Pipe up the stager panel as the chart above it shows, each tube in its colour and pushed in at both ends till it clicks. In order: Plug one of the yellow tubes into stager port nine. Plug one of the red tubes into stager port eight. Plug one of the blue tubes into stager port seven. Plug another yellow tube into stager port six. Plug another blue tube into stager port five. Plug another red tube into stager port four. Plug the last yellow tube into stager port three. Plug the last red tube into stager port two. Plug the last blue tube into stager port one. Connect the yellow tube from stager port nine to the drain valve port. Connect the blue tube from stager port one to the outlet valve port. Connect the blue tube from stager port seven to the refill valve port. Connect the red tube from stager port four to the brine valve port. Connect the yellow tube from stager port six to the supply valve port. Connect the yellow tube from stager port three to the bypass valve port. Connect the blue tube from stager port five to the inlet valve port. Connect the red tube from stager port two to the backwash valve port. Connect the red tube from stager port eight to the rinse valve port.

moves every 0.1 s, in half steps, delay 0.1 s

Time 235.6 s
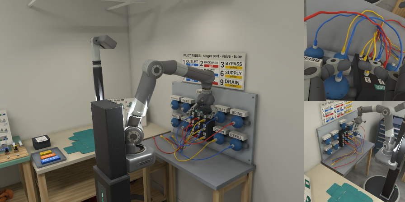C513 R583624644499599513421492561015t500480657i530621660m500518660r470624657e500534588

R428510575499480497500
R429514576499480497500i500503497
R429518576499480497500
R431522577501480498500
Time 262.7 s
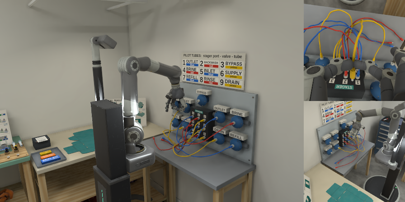C513 R545615664512599511437499578000t500486658i530595676m500508661r470594676e467528587

R572458551
R560478544501502498500
R545496530
R521500515
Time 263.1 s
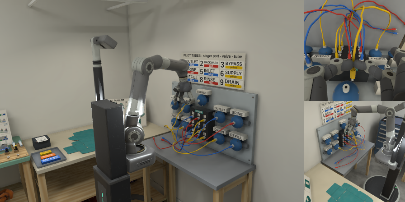C513 R560608675514598510441500581000t500486658i530595676m500508661r470594676e489531591

hold
hold
hold
hold
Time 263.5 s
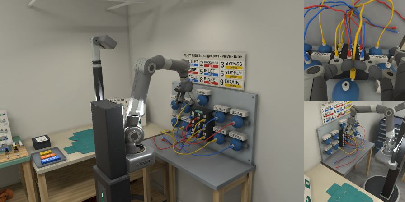C513 R561608675514598511441500581000t500486658i530595676m500508661r470594676e489531592

hold
hold
R511494497496500507500
R524488496490500513500
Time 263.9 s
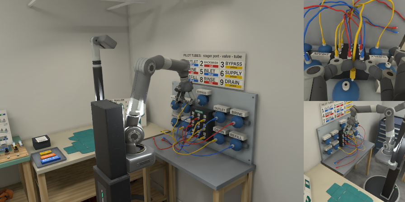C513 R562607675513599510441500581000t500486658i530595676m500508661r470594676e491531592

R528488496489500514500t500514492
R523490498490500513500
R513492498494500510500
R510498499496500507500m500477484
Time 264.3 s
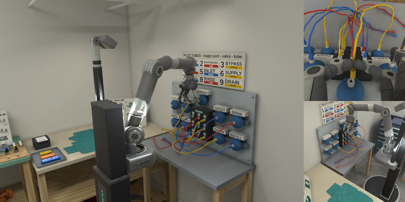C513 R566605674504600503441500580000t500487658i530595676m500508662r470594676e500534595

R511502502
R509506505
R510510506
R510508506
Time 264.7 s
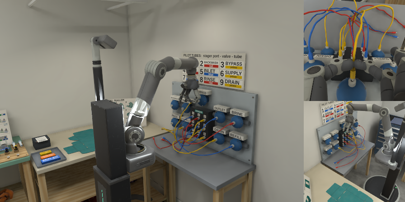C513 R568606675502600502441500580000t500487658i530595676m500508662r470594676e504536597

R510500506
R511492509
R511492509
R514498508
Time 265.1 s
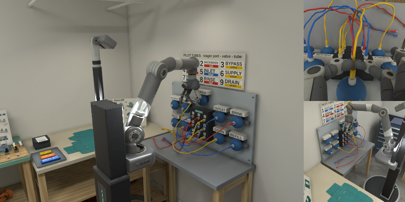C513 R570606677502600502441500580000t500487659i530595676m500508662r470594676e507538598

R515500509
R519500512
R520502513
R520504513
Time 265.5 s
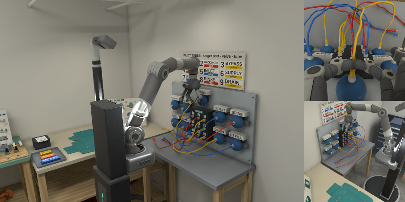C513 R571606678502600502441500581000t500487658i530595676m500508662r470594676e509539599

hold
hold
R503500499r500501500
R494500491t500509494i500508496m500484489r500508496
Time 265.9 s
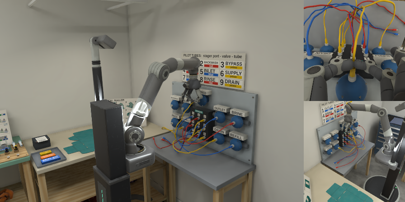C513 R571606678502600502441500581000t500487658i530595676m500508662r470594676e508539599

R496500495t500500497i500517491m500499495r500517491
R502500501499500502500t500494499i500525484m500509498r500522487
Rt500493499i500517489m500510498r500521486
Rt500493501i500514490m500511501r500515488
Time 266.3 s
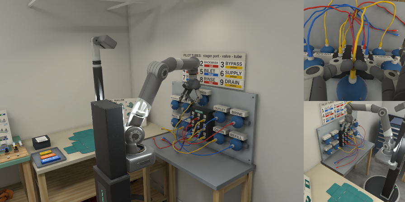C513 R571606677502600502441500581003t500485657i530613666m500511659r470613667e507538599

Rt500496501i500508494m500505501r500509492
Ri500506495r500505496
R498496499t500497500i500502498m500503500
R493474496t500496500i500503497
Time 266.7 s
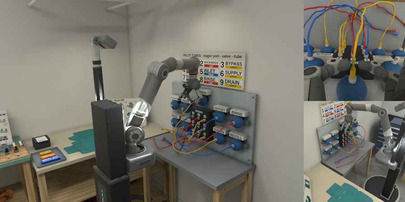C513 R571606677502600502441500581016t500479658i530622659m500519660r470625656e508538599

R486452492m500503500
R477454495
R470472507499498497500
R457504528500494496500
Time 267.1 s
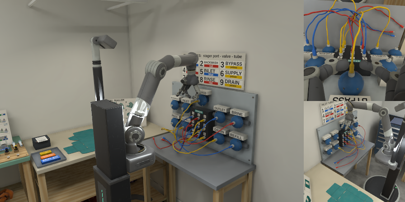C513 R567597676502600502441500580022t500476658i530622659m500522660r470625657e505537598

R443534542502492497500
R441556550503488495500
R443568554506486494500
R449574556506486494500
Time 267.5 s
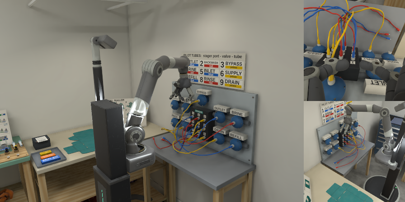C513 R553608688506600505434501575022t500476658i530622659m500522660r470625657e499535599

R455576554508486495500
R458580556509486496500e515508514
R459582555508486495500e522512518
R462584554508484495500
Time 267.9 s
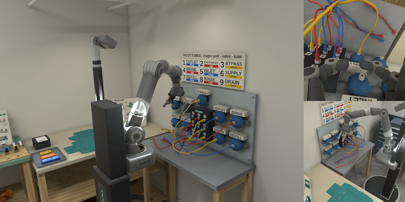C513 R544626700509599509426501567023t500476658i530622659m500522660r470625657e502537603

R464584555509484496500
R465584553511484497500
R465584553508484498500
R465584553508486498500
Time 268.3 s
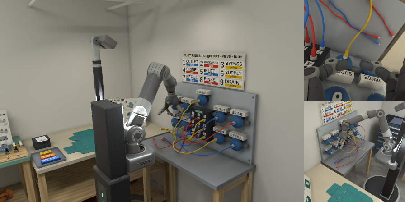C513 R536645712510598516419499558023t500476658i530622659m500522660r470625657e508542611

R466586554511486497500
R467586553511484497500
R466584552508484498500
R467584553508486498500
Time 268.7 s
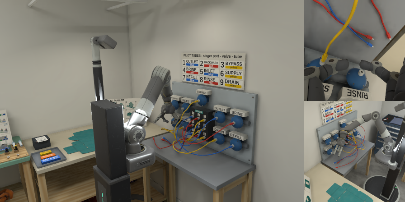C513 R528664724509597522413497548023t500476658i530622659m500522660r470625657e513550622

R468580551510486499500
R476564539508490498500
R483544527506492499500
R492522514
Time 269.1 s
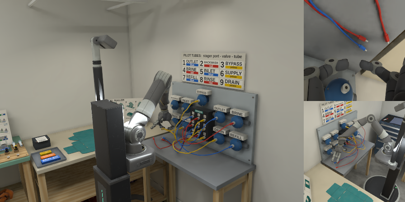C513 R522677733508596527409496542023t500476658i530622659m500522660r470625657e515556631

hold
R503498499503500499500
R500498500
hold
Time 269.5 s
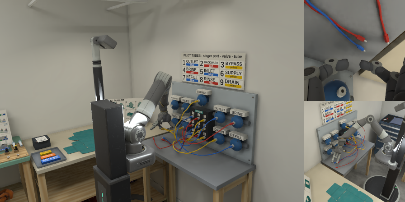C513 R522679734508596529409495540023t500476658i530622659m500522660r470625657e515558632

hold
hold
hold
R502500501
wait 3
